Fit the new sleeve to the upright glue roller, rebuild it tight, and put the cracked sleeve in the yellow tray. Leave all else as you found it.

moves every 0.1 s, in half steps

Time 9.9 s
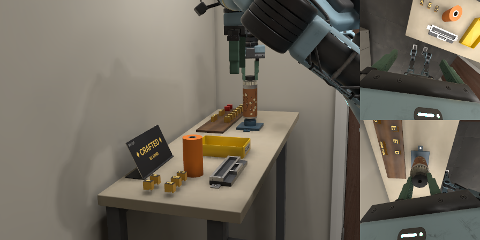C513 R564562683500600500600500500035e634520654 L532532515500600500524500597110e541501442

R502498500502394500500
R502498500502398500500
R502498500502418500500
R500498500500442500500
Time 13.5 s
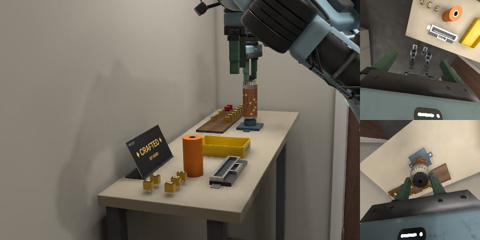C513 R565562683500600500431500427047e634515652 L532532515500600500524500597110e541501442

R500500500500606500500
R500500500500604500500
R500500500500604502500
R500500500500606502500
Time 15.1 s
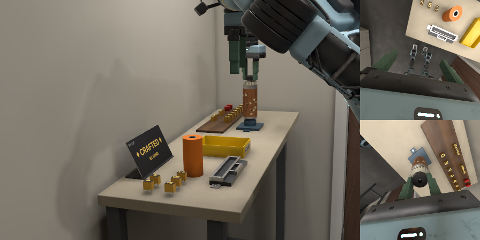C513 R564561683500600500421500561035e633508649 L532532515500600500524500597110e541501442

R500500500500390500500
R502500500500388500500
R502500500500388500500
R502500500500388500500
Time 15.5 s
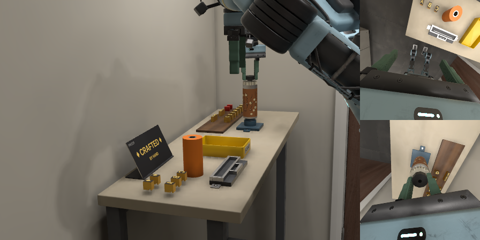C513 R564561683500600500402500482035e634512651 L532532515500600500524500597110e541501442

R502500500500388500500
R502500500500388500500
R502500500500388500500
R502500500500386500500
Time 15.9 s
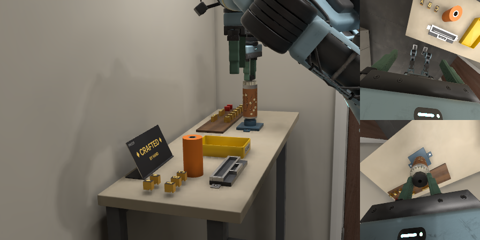C513 R564561683500600500447500415035e634516652 L532532515500600500524500597110e541501442

R502500500500388500500
R502498500500388500500
R502498500500388500500
R502498500500388500500
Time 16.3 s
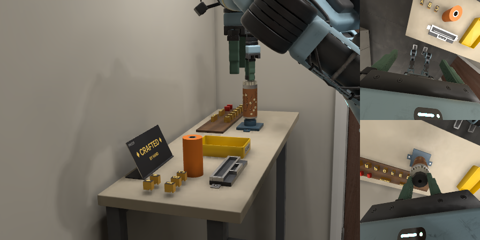C513 R564561683500600500527500404035e634518653 L532532515500600500524500597110e541501442

R502498502500388500500
R502498502500388500500
R502498502500388500500
R502498502500388500500
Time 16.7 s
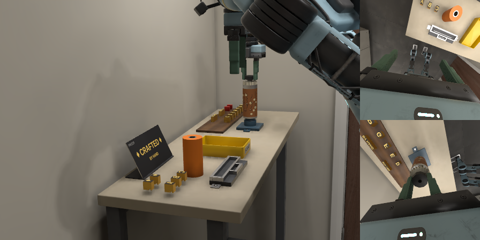C513 R564561683500600500589500455035e634520654 L532532515500600500524500597110e541501442

R502498502500388500500
R502500502500386500500
R502498502500388500500
R502498502500392500500
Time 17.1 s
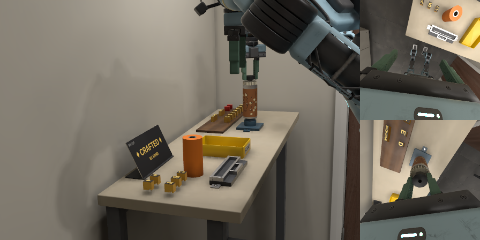C513 R564561683500600500594500535035e634521655 L532532515500600500524500597110e541501442

R500500502500412500500
R500500502500440500500
R500500502500468500500
hold
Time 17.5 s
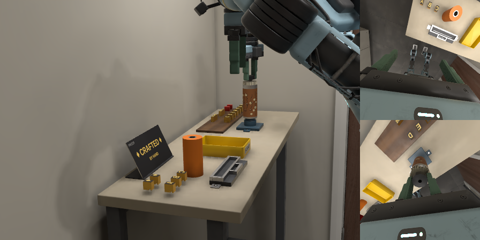C513 R564561683500600500573500568035e634522655 L532532515500600500524500597110e541501442

hold
R500500502500516500512
R500500502500536500500
R500500502500568500500
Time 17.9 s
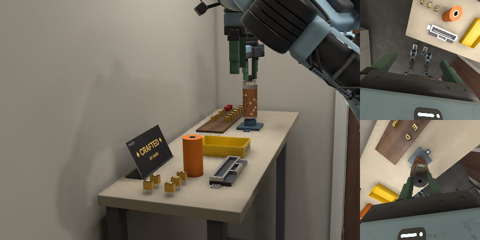C513 R564561683500600500584500554035e634522655 L532532515500600500524500597110e541501442

R500500502500592500500
R500500502500604500500
R500498502500608500500
R500498500500608500500
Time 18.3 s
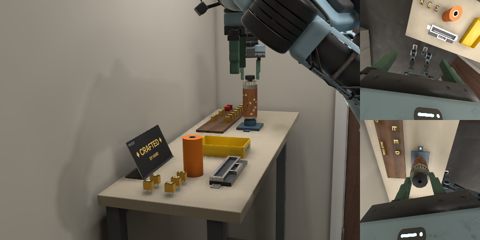C513 R564561683500600500598500481047e634520654 L532532515500600500524500597110e541501442

R500500500500606500500
R500500500500606500500
R500500500500606500500
R500500500500604500500
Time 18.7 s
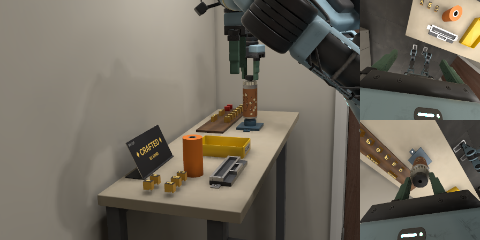C513 R564561683500600500556500417047e634519654 L532532515500600500524500597110e541501442

R500500500500604500500
R500500500500606500500
R500500498500606500500
R500500500500604500500
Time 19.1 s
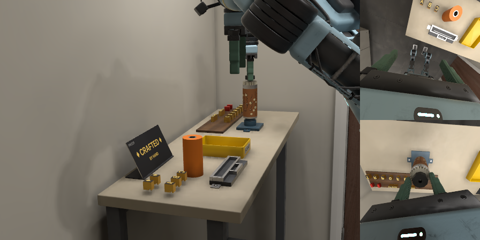C513 R564561683500600500482500402047e634517653 L532532515500600500524500597110e541501442

R500500500500604500500
R500500500500606500500
R500500500500606500500
R500500500500606500500
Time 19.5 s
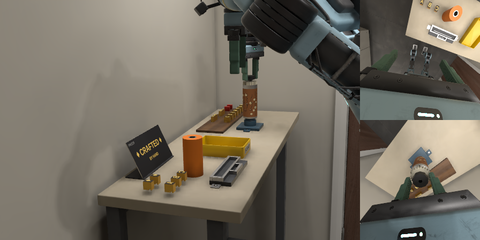C513 R564561683500600500418500443047e634515652 L532532515500600500524500597110e541501442

R500500500500604500500
R500500500500604500500
R500500500500606502500
R500500500500604502500
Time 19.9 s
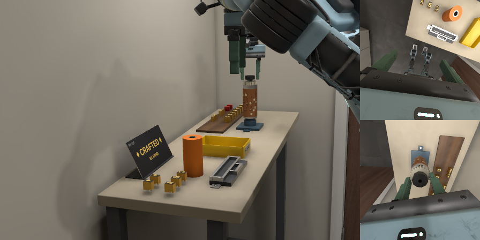C513 R564561683499600501401499517047e634512650 L532532515500600500524500597110e541501442

R500500500500604500500
R500500500500606500500
R500500500500604500500e494476486
R500500500500590500500
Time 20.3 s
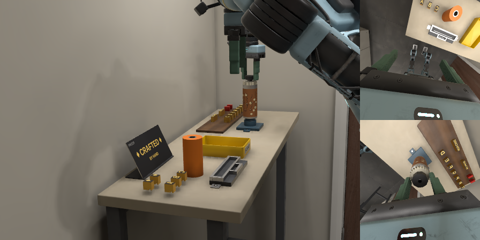C513 R564561683500600500440500580047e633508648 L532532515500600500524500597110e541501442

R500498500500570500477
R500500500500540500500
R500500500500508500500
R500500500500468500500
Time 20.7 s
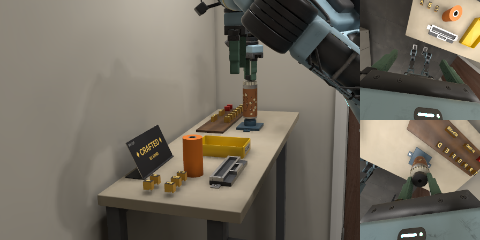C513 R565561683500600500458500591036e632506647 L532532515500600500524500597110e541501442

R500500500500436500500
R500500500500410500500
R500500500500394500500
R500500500500388500500
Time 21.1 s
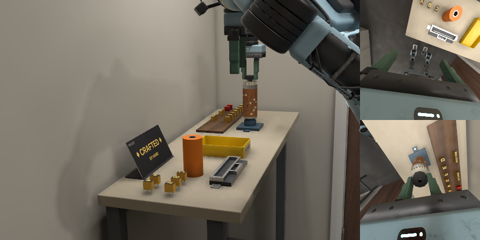C513 R564561683500600501410500544036e633510649 L532532515500600500524500597110e541501442

R500500498500388500500
R500500498500388500500
R500500498500388500500
R502500498500388500500
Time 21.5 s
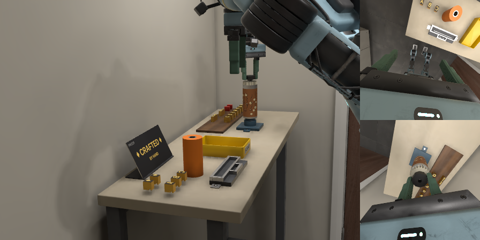C513 R564561683500600501407500463036e634513651 L532532515500600500524500597110e541501442

R502500498500388500500
R502500498500388500500
R502500500500388498500
R502500500500388498500
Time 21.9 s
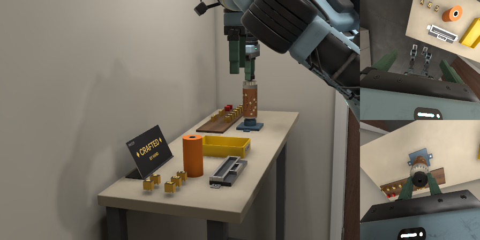C513 R564561683499600501455500411036e634516653 L532532515500600500524500597110e541501442

R502500500500386498500
R502500500500386498500
R504500500500388500500
R504500502500388500500
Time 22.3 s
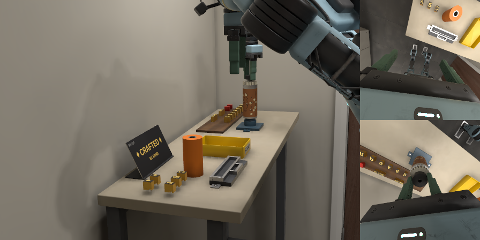C513 R564561683499600500546500411036e634519654 L532532515500600500524500597110e541501442

R502500502502388498500
R502500502502388500500
R502500502500388500500
R502500502500388500500
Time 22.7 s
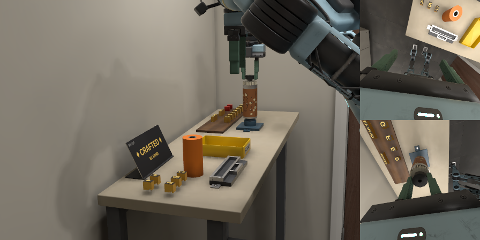C513 R564561683500600500596500474036e634520654 L532532515500600500524500597110e541501442

R502500502502388500500
R502500504502386500500
R500500504500392500500
R500500504500412500500
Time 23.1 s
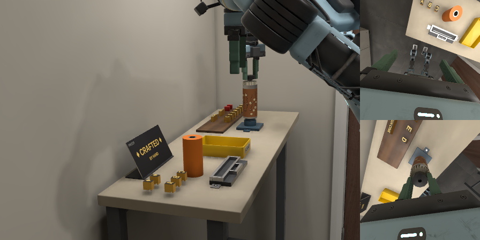C513 R564561683500600500586500551036e634522655 L532532515500600500524500597110e541501442

R500500502502440500500
R500500502502468500500
hold
hold
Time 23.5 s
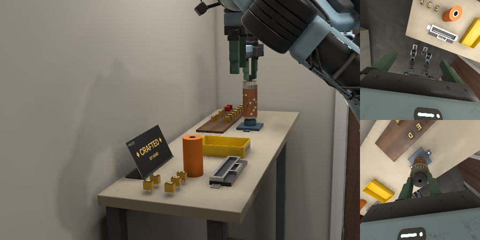C513 R564561683500600500574500568036e634522655 L532532515500600500524500597110e541501442

R500500502500516500511
R500500502500538500500
R500500502500570500500
R500500500500596500500
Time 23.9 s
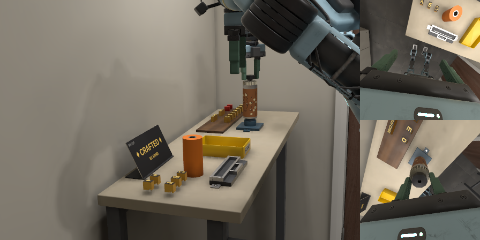C513 R565561683500600500589500545047e634522655 L532532515500600500524500597110e541501442

R498500500500608500500
R498500500500612500500
R500500500500612500500
R502500500500612500500
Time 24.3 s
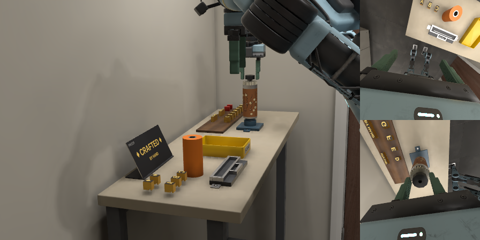C513 R564561683500600500590500456047e634520654 L532532515500600500524500597110e541501442

R500500500500612500500
R500500500500610500500
R500500500500610500500
R500500500500610500500
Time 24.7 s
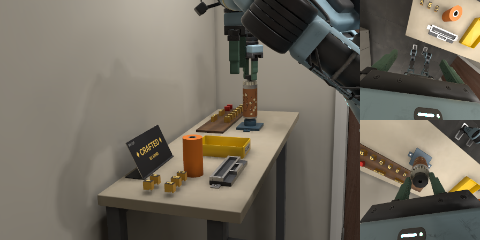C513 R564561683500600500529501404047e634518653 L532532515500600500524500597110e541501442

R500498500500612500500
R500500500500612500500
R500500500500610500500
R500500500500612500500
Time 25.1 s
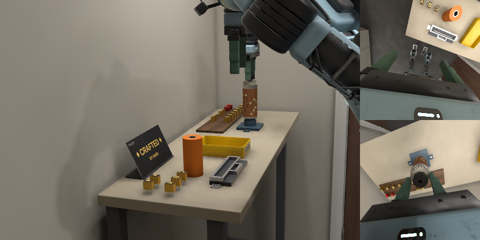C513 R564561683500600501449500414047e634516652 L532532515500600500524500597110e541501442

R500500500500612500500
R500500500500612500500
R500500500500610500500
R500500500500610500500
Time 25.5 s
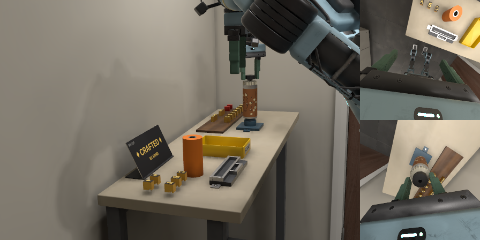C513 R564561683500600500402500479047e634513651 L532532515500600500524500597110e541501442

R500500500500610502500
R500500500500612502500
R500500498500612500500
R500500500500608500500
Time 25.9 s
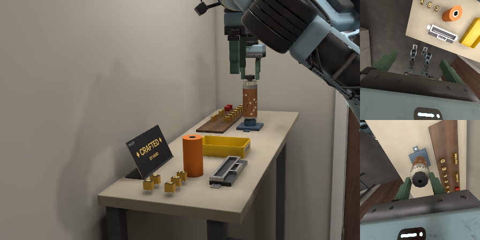C513 R564561683500600500418500557047e633510650 L532532515500600500524500597110e541501442

R500500500500594500500
R500500500500576500478e496482490
R500500500500542500500
R500500500500508500500
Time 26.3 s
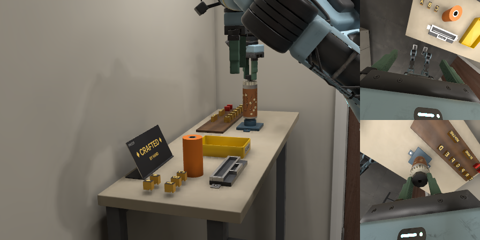C513 R564561683500600500451500587036e633507648 L532532515500600500524500597110e541501442

R500500500500470500500
R500500500500438500500
R500500500500412500500
R500500500500396500500
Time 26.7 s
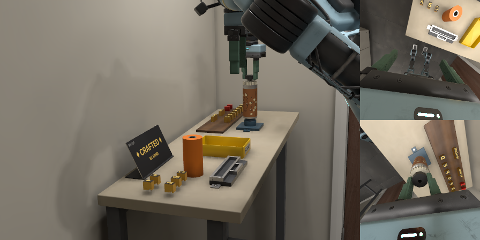C513 R564561683500600501420500561035e633509649 L532532515500600500524500597110e541501442

R500500500500392500500
R500500500500390500500
R500500500500390500500
R500500500500390500500
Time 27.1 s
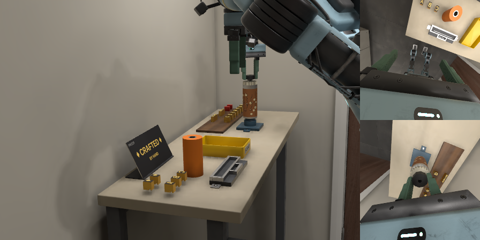C513 R564561683500600500403500474035e634513651 L532532515500600500524500597110e541501442

R500500500500390500500
R500500500500390500500
R500500500500390500500
R502500500500390500500
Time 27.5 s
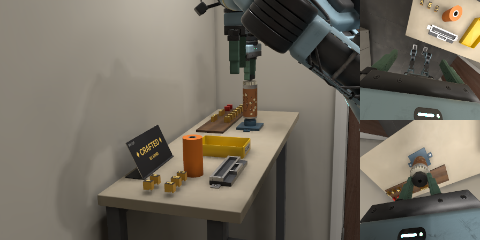C513 R564561683499600500452500412035e634516652 L532532515500600500524500597110e541501442

R502500500500390500500
R502500500500390500500
R502500500500390500500
R502500502500390500500
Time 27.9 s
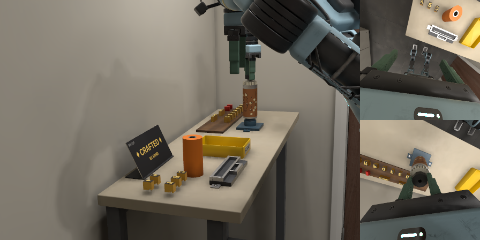C513 R564561683499600500531500405035e634518653 L532532515500600500524500597110e541501442

R502500502500390500500
R502500502502390500500
R502500502502390500500
R500500502500390500500
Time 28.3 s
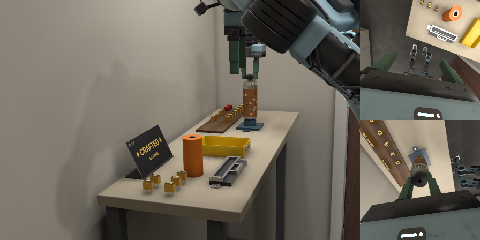C513 R564561683500600500591500458035e634520654 L532532515500600500524500597110e541501442

R500500502500390500500
R500500502502390500500
R500500504502390500500
R500500504500396500500
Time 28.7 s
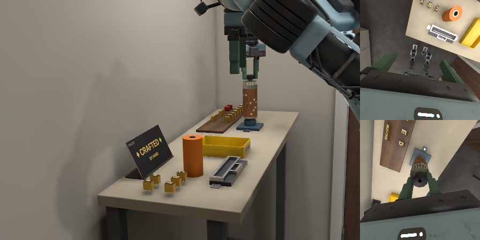C513 R564561683500600500596500527035e634521655 L532532515500600500524500597110e541501442

R500500504500416500500
R500500502502440500500
R500500502500468500500
hold
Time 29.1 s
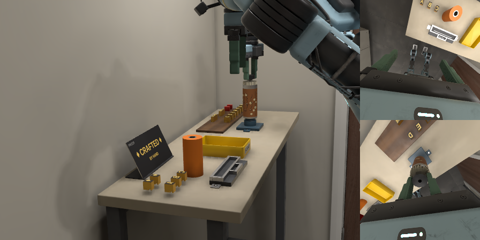C513 R564561683500600500573500568035e634522655 L532532515500600500524500597110e541501442

hold
R500500502502516500512
R498500502502536500500
R498500502500566500500
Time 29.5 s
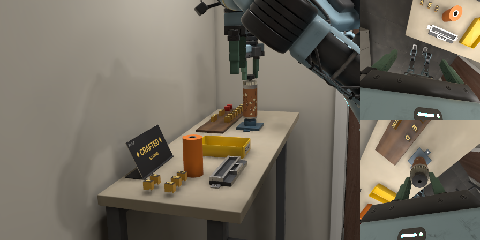C513 R564561683500600501581500559047e634521655 L532532515500600500524500597110e541501442

R500500500500592502500
R500500500500604502500
R500500500500604500500
R500500500500606500500
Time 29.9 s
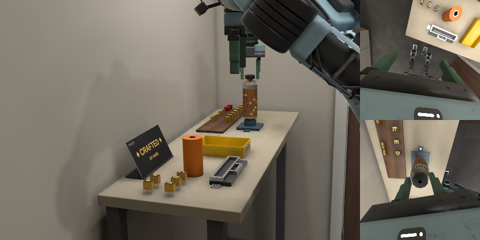C513 R564561683500600501598500481047e634520654 L532532515500600500524500597110e541501442

R500500500500606500500
R500500500500604500500
R500498500500604500500
R500500498500606500500
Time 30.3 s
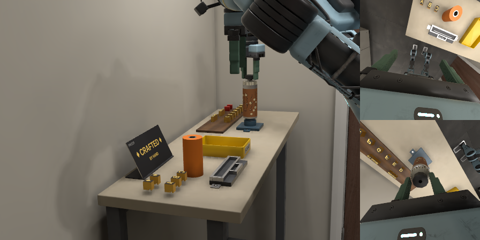C513 R564561683500600501564500423047e634519654 L532532515500600500524500597110e541501442

R500500500500606500500
R500500500500606500500
R500500500500604502500
R500500500500604502500
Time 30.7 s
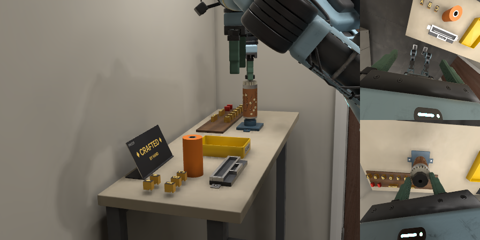C513 R564561683500600501482501402047e634517653 L532532515500600500524500597110e541501442

R500500500500606500500
R500500500500606500500
R500500500500606500500
R500500500500606500500
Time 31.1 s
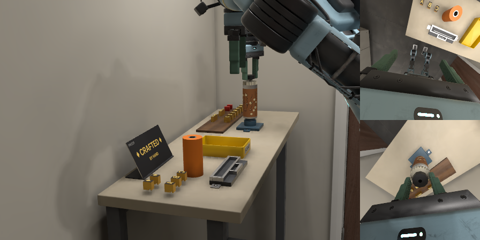C513 R564561683500600501418501443047e634514652 L532532515500600500524500597110e541501442

R500500500500604500500
R500500500500604502500
R500500500500606502500
R500500500500606500500
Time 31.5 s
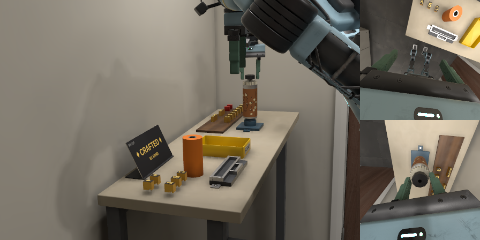C513 R564561683500600501402500518047e634512651 L532532515500600500524500597110e541501442

R500500500500604500500
R500500498500604500500
R500500500500602500500
R500500500500590500500
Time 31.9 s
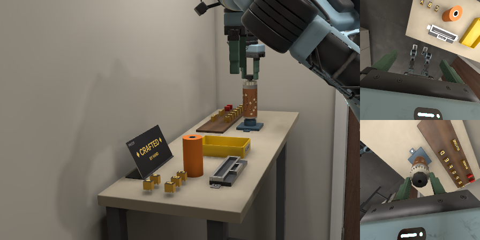C513 R564561683500600501434500575047e633509649 L532532515500600500524500597110e541501442

R500500500500572502477
R500498500500540502500
R502500500500508500500
R500500502500470500500
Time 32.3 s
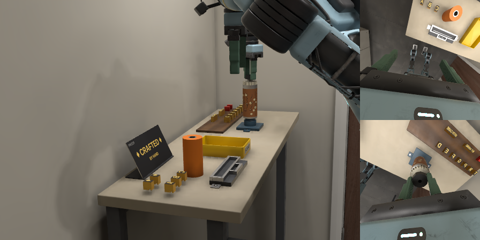C513 R564561683500600500459499591035e633507648 L532532515500600500524500597110e541501442

R500500500500436500500e500506504
R500500500500410500500
R500500500500396500500
R500500502500390500500
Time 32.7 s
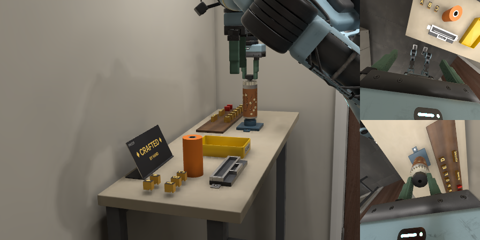C513 R564561683499600500411499545035e634510649 L532532515500600500524500597110e541501442

R500500502500388500500
R500500502500390500500
R500500500500390500500
R500500500502388500500
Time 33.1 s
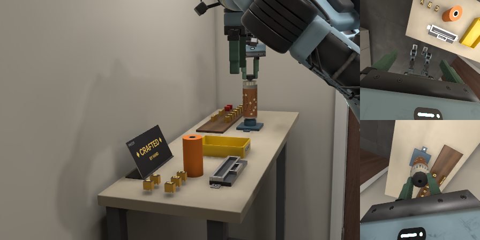C513 R564561683500600500406500465035e634514651 L532532515500600500524500597110e541501442

R500500502502388500500
R500500502500390500500
R500500502500388500500
R500500502502388500500
